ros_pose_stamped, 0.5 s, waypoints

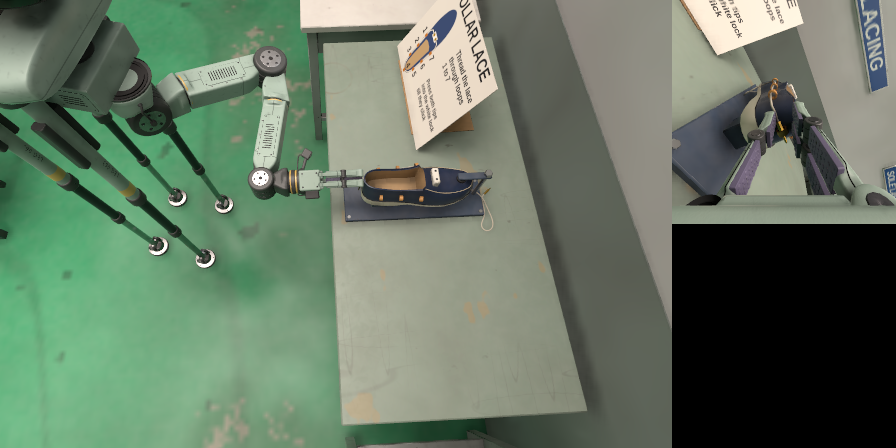R 802 -50 124, 96 26 0, 11 -40 91, 21. Base. Camera 846 -525 1024, -7 35 -93, 98 20 0
pose: {position: {x: 0.8022, y: -0.0499, z: 0.1245}, orientation: {x: 0.538, y: 0.458, z: 0.641, w: 0.301}}
gripper: {position: 0.0208}
base: {forward: 0.0000, left: 0.0000, turn_left: 0.000}

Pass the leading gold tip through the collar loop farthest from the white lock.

pose: {position: {x: 0.8057, y: -0.0571, z: 0.1191}, orientation: {x: 0.614, y: 0.352, z: 0.684, w: 0.177}}
gripper: {position: 0.0245}
base: {forward: 0.0002, left: -0.0001, turn_left: 0.000}
